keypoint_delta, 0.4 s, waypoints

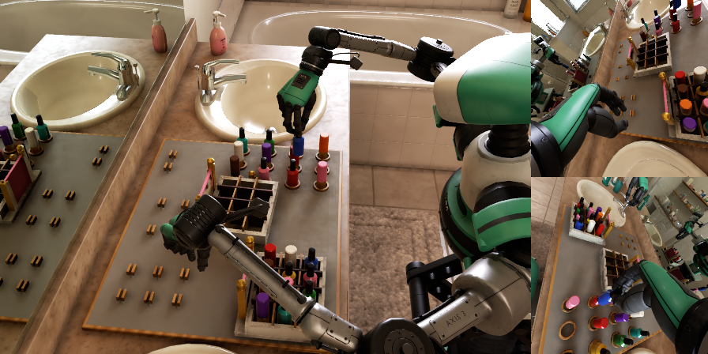R 78 785 1135, -3 100 -4, -62 -4 -79, 6, tips 15 36 124, 24 57 126, 6 56 125, -10 42 56, -22 42 51. L -126 768 696, 0 100 1, 39 1 -92, 14, tips 15 -32 124, 24 -61 125, 6 -61 126, -10 -40 66, -21 -40 59. Base. Camera 972, 0 64 77, 100 1 0

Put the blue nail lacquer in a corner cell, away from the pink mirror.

R421516440495500498501501507t501515495i498491497m500493496r500499501l500500500 L500500499499500505502500497t500500500i500500500m500500500r500500499l500500499 B500500500
